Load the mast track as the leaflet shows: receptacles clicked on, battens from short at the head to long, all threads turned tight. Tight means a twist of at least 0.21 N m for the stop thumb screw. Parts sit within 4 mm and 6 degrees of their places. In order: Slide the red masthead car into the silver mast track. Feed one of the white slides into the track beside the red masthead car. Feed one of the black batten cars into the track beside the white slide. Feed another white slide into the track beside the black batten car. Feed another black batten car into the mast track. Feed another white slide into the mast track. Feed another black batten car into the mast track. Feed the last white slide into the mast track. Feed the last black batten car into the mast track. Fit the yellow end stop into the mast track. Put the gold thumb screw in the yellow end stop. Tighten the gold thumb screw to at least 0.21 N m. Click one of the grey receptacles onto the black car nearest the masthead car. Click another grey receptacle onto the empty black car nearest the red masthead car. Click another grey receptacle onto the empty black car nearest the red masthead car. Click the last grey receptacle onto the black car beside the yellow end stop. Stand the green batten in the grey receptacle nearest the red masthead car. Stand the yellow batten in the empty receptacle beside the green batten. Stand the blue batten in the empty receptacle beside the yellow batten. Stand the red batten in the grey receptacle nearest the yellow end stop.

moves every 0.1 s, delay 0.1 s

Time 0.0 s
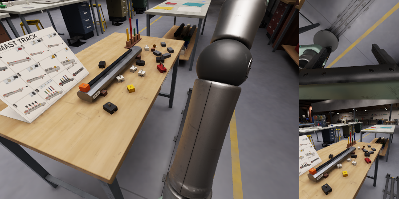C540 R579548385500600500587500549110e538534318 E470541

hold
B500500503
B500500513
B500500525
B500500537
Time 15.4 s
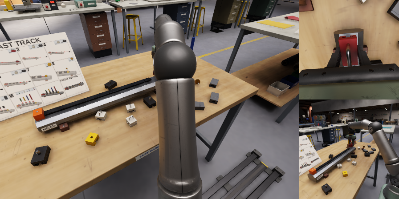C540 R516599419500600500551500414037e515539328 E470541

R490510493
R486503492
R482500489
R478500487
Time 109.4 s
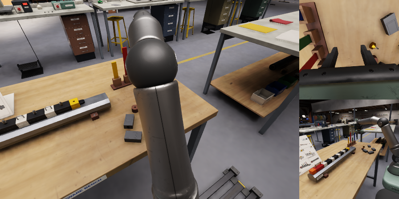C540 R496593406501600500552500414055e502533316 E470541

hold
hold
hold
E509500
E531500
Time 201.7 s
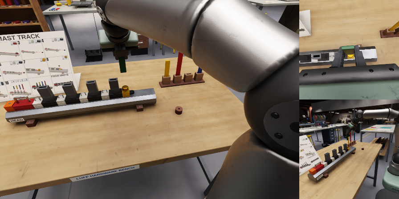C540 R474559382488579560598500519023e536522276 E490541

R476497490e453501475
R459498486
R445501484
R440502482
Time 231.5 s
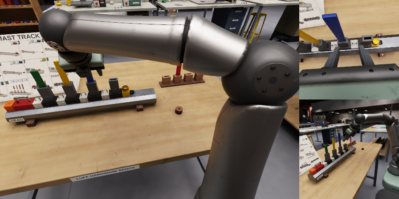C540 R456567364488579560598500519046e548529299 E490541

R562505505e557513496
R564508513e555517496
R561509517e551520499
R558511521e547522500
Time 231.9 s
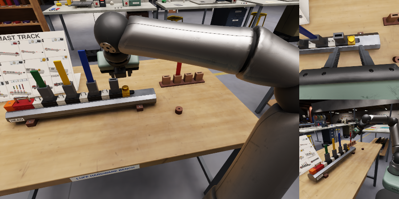C540 R483570368488579560598500519046e573536298 E490541

R556512524e542523499
R554512526e537523499
R553513528e533524499
R552514530e530524499
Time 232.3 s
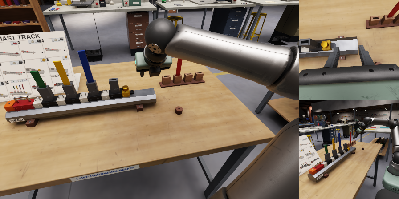C540 R504574378488579560598500520046e586544298 E490541

R551514532e526523500
R549515535e522522503
R547516538e518522507
R542516540e513521511
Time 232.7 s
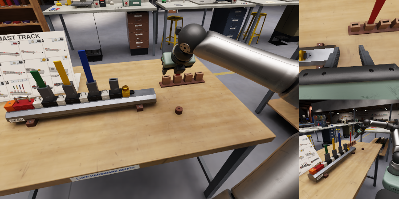C540 R526581393488579560598500519046e598555298 E490541

R535516541e507519515
R527516543e501517520
R518514539e497513522
R508510530e495509518
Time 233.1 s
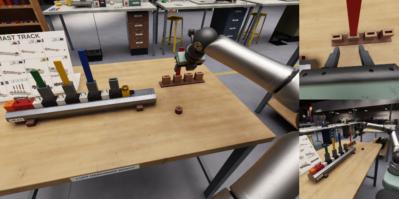C540 R541588411488579560598500520046e601563305 E490541

R502505518e495504512
R500502508
hold
hold
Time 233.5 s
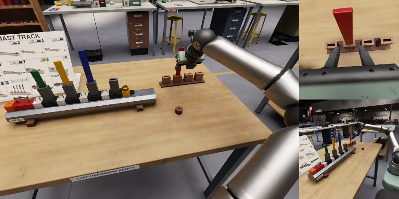C540 R542590418488579560598500519046e600566311 E490541

hold
hold
R498507505
R497515511
R496522517
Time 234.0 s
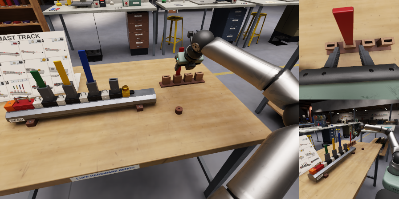C540 R541593420488579560598500519046e599567313 E490541

R496524519
R497519515e498511513
R498511508
R499505503
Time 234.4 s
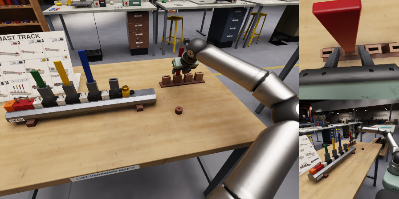C540 R540602426488579560598500519046e598571318 E490541

hold
R500500500
R500500500500499499460
R500500500500499500460
R500500500500500500460
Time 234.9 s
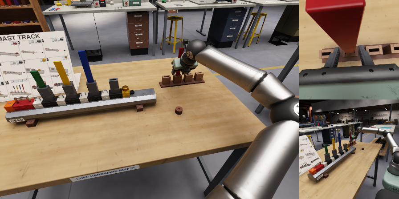C540 R540602427488579560598500520045e598571318 E490541

R500500500500500500490
R500500500500500500490
R500500500500500500490
hold
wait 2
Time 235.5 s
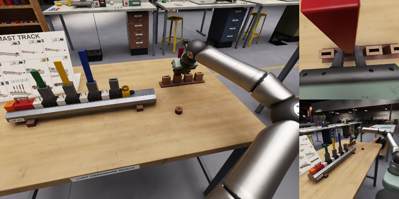C540 R540602427488579560598500520023e598571318 E490541

hold
R500496500
R500489500
R500479500
R499471500
R498467499
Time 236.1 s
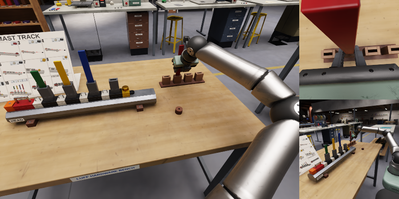C540 R540597427488579560598500520023e597569318 E490541

R495466497e490489501
R485466491e488487500
R475467485e485482497
R462470478e483479496
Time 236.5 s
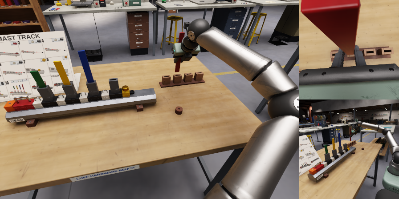C540 R535581424488579560598500520023e590561318 E490541

R456476473e482478495
R451480470e480479495
R449482470e478480496
R450484470e477480496
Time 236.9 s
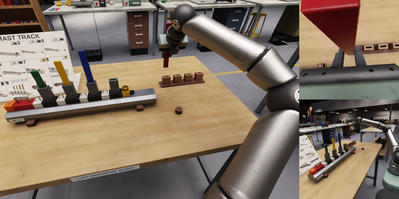C540 R518571413488579560598499520023e584554316 E490541

R451486470e476481497
R450487470e474482497
R449489470e472483497
R449491469e470484498
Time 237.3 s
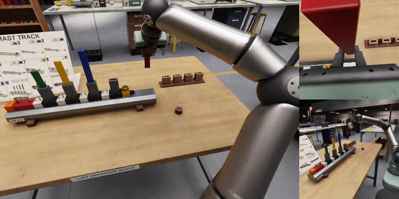C540 R496565400488579560598499520023e573546314 E490541

R450493469e469485498
R452497471e470487498
R456502474e472490498
R468505481e479494499
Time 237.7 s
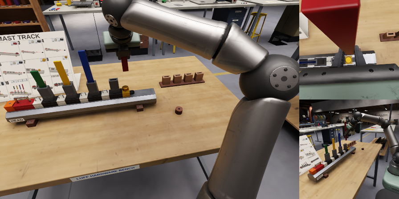C540 R474562387488579560598499520023e559539313 E490541

R481505488e488497499
R492504495e495499500
Re499500500
hold
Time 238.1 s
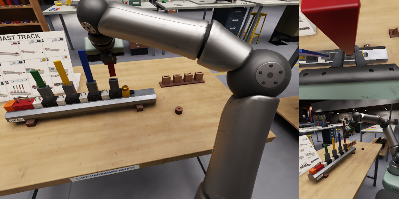C540 R464564381488579560598499520023e553537313 E490541

hold
R500500500500501500500
R500502500
R500504499500501501500
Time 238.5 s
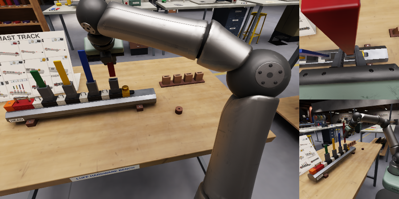C540 R464564381489579560598500519023e553537313 E490541

R501505500
R500505500
R500506500
R500506500
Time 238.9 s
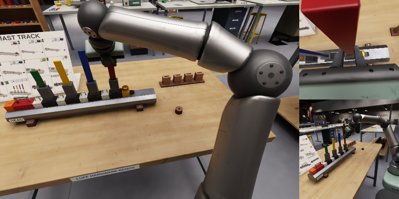C540 R464566381488579560598500518023e553537313 E490541

R500505500
R500505500
R500505500
R500506500
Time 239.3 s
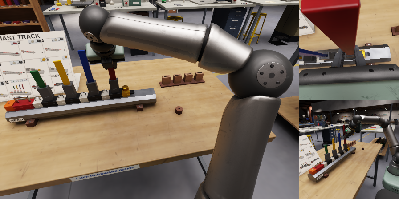C540 R464569381488579560598500518023e554537313 E490541

R500505500e501502503
R500505500e501502503
R500505500e501501502
R500505500e501500501
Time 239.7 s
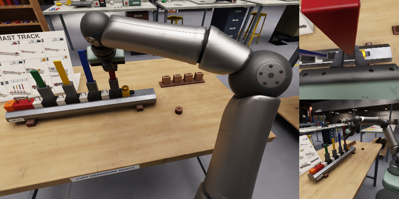C540 R464571381488579560598500518023e554538314 E490541

R500506500e500501501
R500506499e500501501
R500505500
R500505500
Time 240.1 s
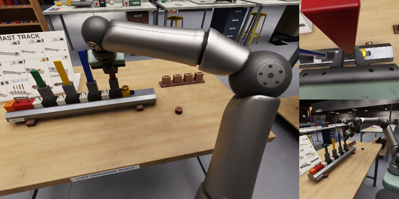C540 R464574381488579560598500518023e555538314 E490541

R500506500
R500505500
R500505500
R500505500
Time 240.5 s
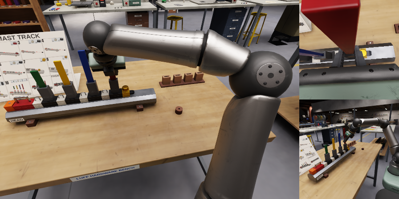C540 R464576381488579560598500519023e555538314 E490541

hold
hold
hold
R500500500500501500523
hold
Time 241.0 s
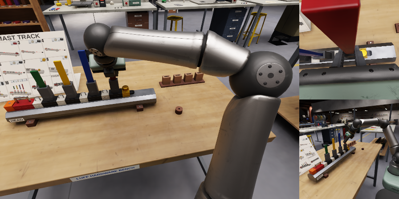C540 R464577381488579560598501518023e555538314 E490541

hold
hold
R500498498
R501494495
